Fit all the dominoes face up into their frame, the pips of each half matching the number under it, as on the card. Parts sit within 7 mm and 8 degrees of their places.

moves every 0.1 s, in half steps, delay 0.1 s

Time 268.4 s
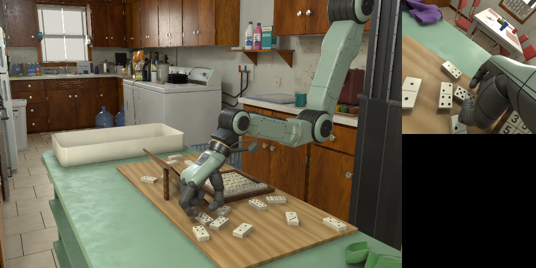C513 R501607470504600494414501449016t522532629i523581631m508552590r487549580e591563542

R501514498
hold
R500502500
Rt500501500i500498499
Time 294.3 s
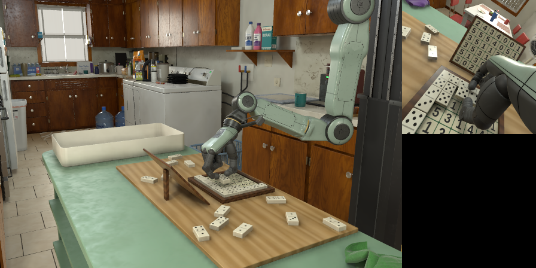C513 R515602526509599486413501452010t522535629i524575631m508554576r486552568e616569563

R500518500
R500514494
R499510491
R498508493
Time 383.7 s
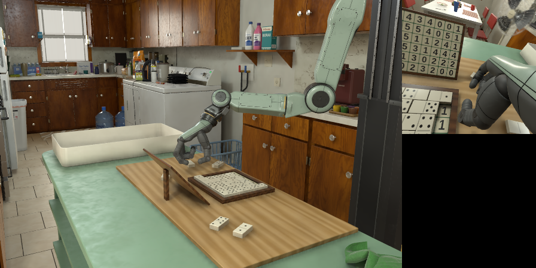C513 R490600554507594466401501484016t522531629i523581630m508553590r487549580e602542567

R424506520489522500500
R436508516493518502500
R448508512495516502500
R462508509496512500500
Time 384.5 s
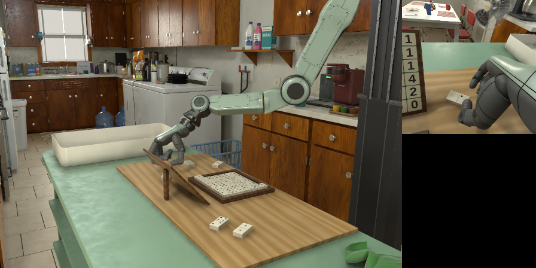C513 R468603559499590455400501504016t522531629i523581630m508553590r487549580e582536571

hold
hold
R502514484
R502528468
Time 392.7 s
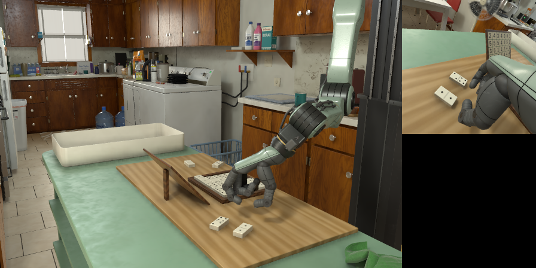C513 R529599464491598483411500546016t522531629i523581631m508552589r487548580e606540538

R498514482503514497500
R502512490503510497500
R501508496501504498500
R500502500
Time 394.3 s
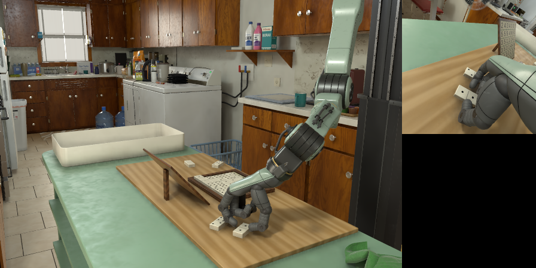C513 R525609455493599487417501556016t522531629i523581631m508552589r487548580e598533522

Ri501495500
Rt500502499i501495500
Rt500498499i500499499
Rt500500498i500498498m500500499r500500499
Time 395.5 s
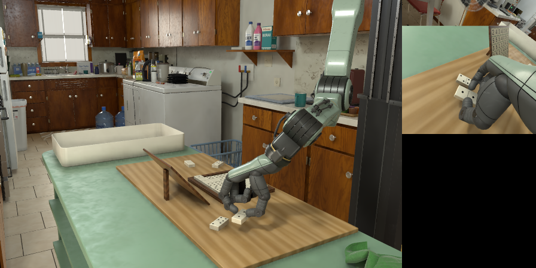C513 R524600460492599487419501558009t522535629i524575631m508552581r487549573e600535527

R482486602502516501500m500500497r500501497
R480492606501516498500
R480494606501514498500m500501498r500501497
R481496604502514501500
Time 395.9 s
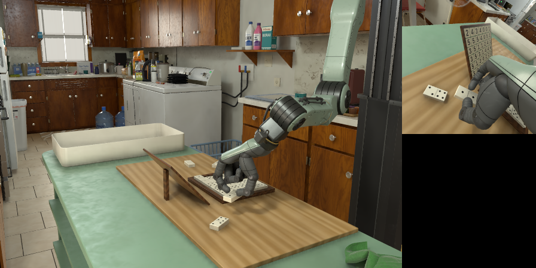C513 R520596481491599487425502567009t522535629i524575631m508552577r487550569e603540540

R481498604502516501500
R481500604502516501500m500501499r499501499
R481502604502516501500
R481504604502516501500
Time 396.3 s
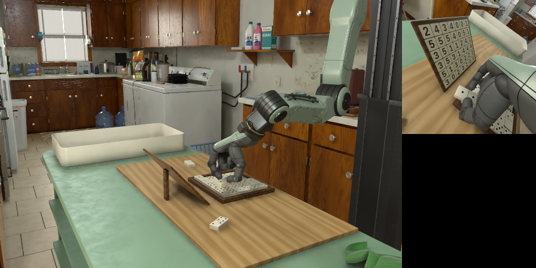C513 R516596505490599489433502575010t522535629i524575631m508553576r487551567e608543550

R481506604502516501500
R482508602502514501500
R482510596502514501500
R482510590501514503500
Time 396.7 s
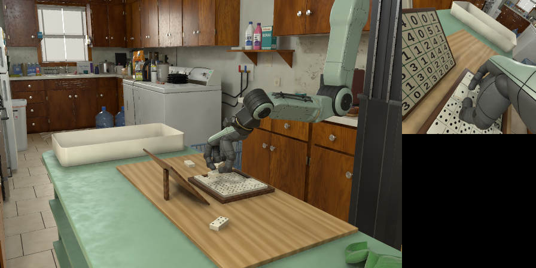C513 R512597528489599490442502582010t522535629i524575631m508554576r486551567e612544557

R484512575501510503500
R489516560502508501500
R492518542502508501500
R494516528
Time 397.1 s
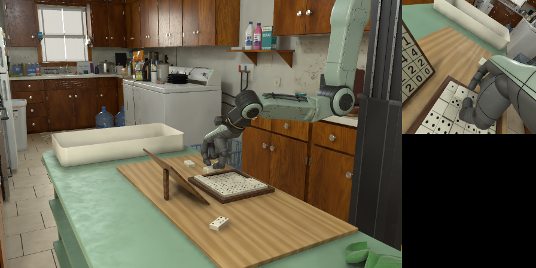C513 R509600545488599491449502586010t522535629i524575631m508554576r486551567e614544560

R497510514502502501500
hold
hold
hold
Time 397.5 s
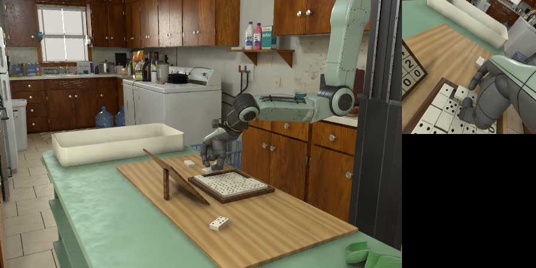C513 R508602549488599491451502587010t522535629i524575631m508554576r486551567e614544561

R499500497500500504500
R499502497497502507500
R501502498496502509500
R501502498497502507500
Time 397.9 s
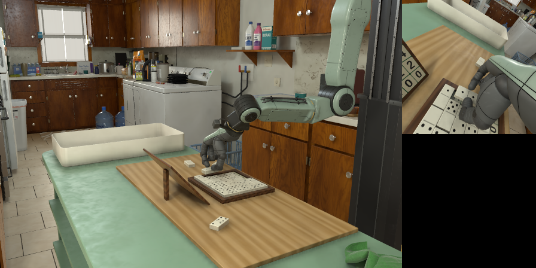C513 R508602549485598491452501588010t522535629i524575631m508554576r486551567e615544561

hold
R500502500499500502500
R498508499
R499514497
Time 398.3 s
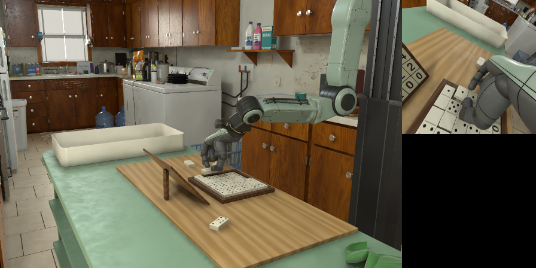C513 R507603548481598490452500588010t522535629i524575631m508554576r486551567e616544562

R500512494
R499510491
R498508493
R499508497
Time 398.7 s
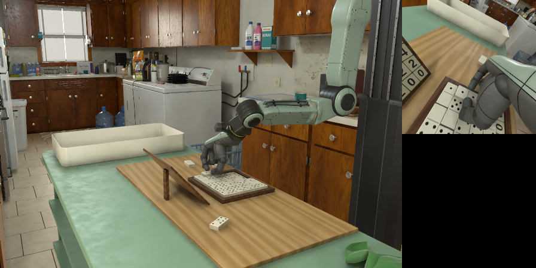C513 R507605547481598490452500588010t522535629i524575631m508554576r486551567e616544561

hold
Rt501503499i501496499
R498498499t500501500i500499500
R498496499t500499500i500501500
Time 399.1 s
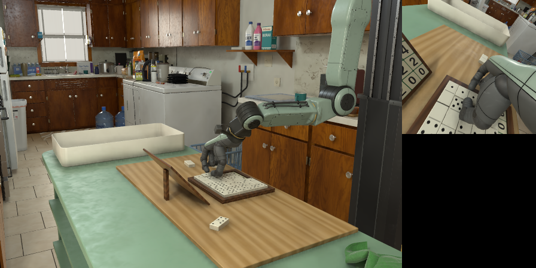C513 R507606547481598490452500588010t522535629i524575631m508554576r486551567e615544561

R500490500
R500484500t500498500i500502500
R502488501t500496500i499505500m500499506r500498505
Rt500497500i499505500m500498509r501497507
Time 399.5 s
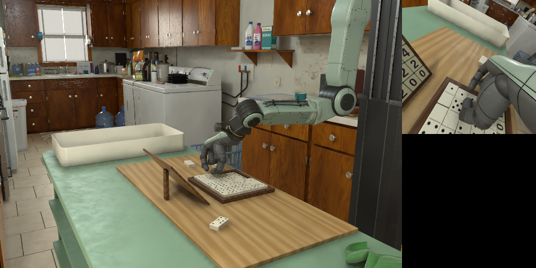C513 R507604547481598490452500588012t522534629i524576631m508554576r486551567e615544561

Rt500499500m500499510r501498509
Rm500500507r500499507
R499498502m500500505r500500505
R501492509500496500500r500500503
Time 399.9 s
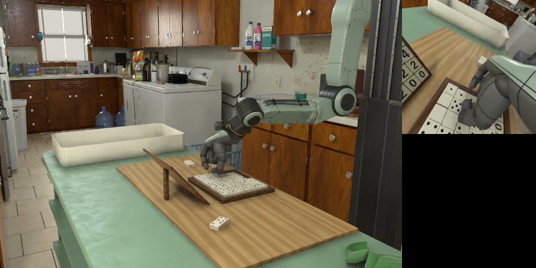C513 R507604547481598490452500588016t522531629i523581631m508552586r487548576e616544561

R505488521501492498500
R510486540501486498500r500500501
R512488556501480498500
R516492570501474498500
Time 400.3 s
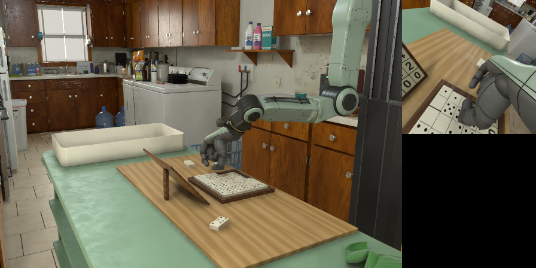C513 R508601552483598489447500585016t522531629i523581631m508552589r487548579e619544563

R518494580503470499500
R519496583503470499500
R518498580503470497500
R517502577503472497500
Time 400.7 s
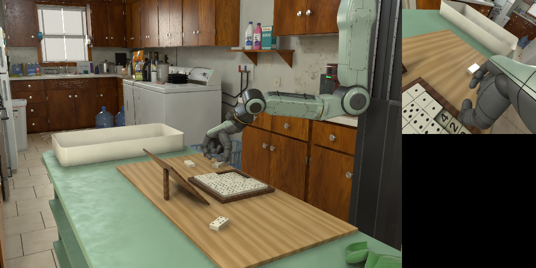C513 R512600569487598486430501571016t522531629i523581631m508552589r487548579e630544564

R516506575503474499500
R514506568504476500500
R512506556504478500500
R511508543503484499500
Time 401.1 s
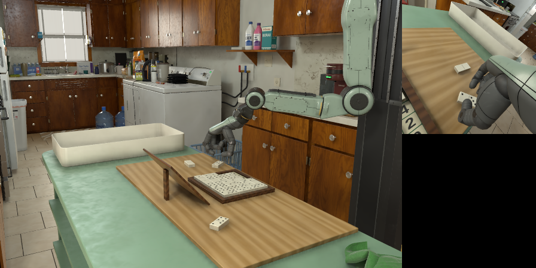C513 R516601585492599485416501555016t522531629i523581631m508552589r487548579e632544561

R507510533503488499500
R504506519503492499500
R502502507
hold
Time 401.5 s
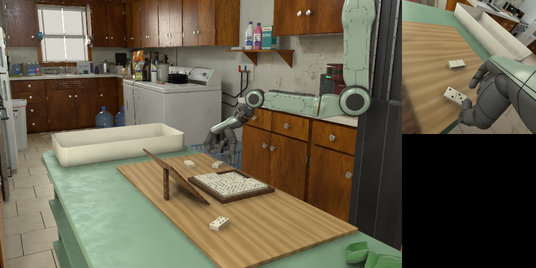C513 R518603593494599486411501546016t522531629i523581631m508552589r487548579e630544560

hold
R494516483
R489530468
R491532473
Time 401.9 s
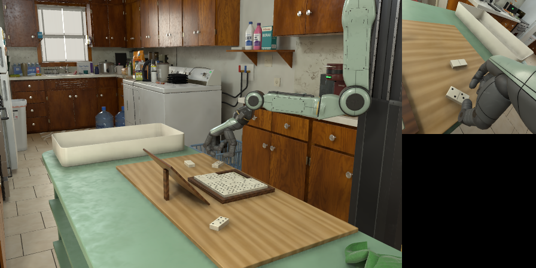C513 R517605590494599486411501546016t522531629i523581631m508552589r487548579e630544560

R495524485
R498512495
hold
R500500500
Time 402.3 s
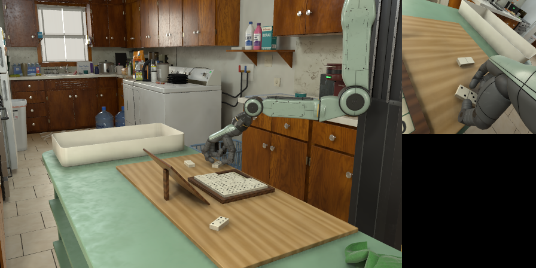C513 R516609587494599486411501546016t522531629i523581631m508552589r487548579e630544561

Rt500502500i500498500
Rt500505500i501495500
Ri501495500
Ri501495500
Ri500495500
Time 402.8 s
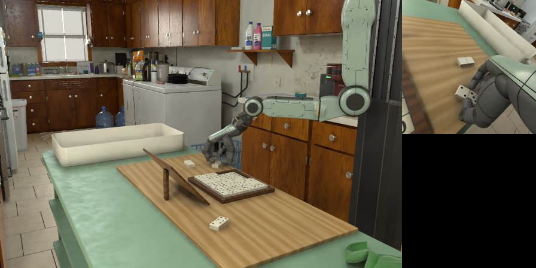C513 R516609587494599486411501546010t522535629i524577631m508552589r487548579e630544561

Rt500498499i500498499
Rt500501498i500497498m500500498r500500498
Rt501503497i501497497m500500496r500500496
R500498500
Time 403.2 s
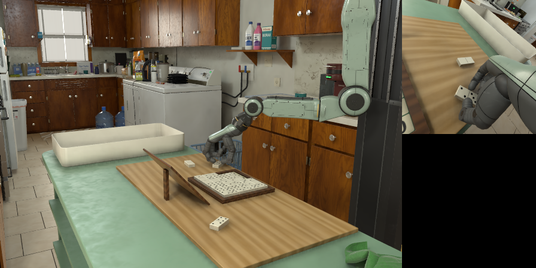C513 R516609587494599486411501546010t522534629i524575631m508552589r487548579e630544561

R500484500500502500500t500504498i501495498m500500496r500500496
R500472500500504500500m500500496r500500497
R501470496500510500500m500500496r500500497
R505474493500520500500t500503499i501494498m500500496r500501497
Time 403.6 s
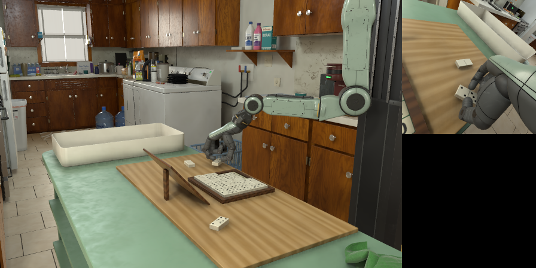C513 R516606587494599486412501547009t523535628i524576631m508552583r487549574e630544561

R506480490500526500500
R508484486500530500500m500500496r500501497
R508488486500534500500
R508492486500536500500t500504498m500501497r500501497
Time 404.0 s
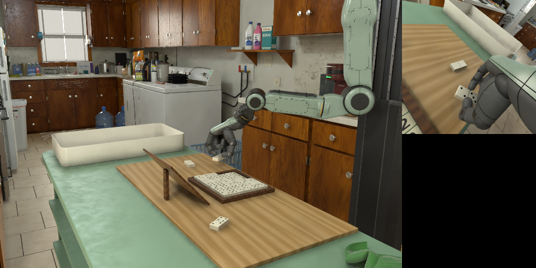C513 R517601585491599488422501563009t522535629i524575631m508552579r487550571e633544561

R508494486500536500500
R508494486501536498500
R508496486501536498500m500501499r500501499
R508500486500534500500
